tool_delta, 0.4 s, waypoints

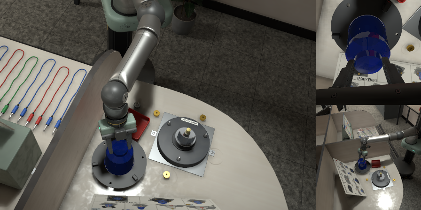R -5 1012 443, 11 94 -32, 95 0 31, 52. Base. Camera 1169, 10 85 52, 99 -12 0

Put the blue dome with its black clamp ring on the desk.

R510497526500500500490 B500500500
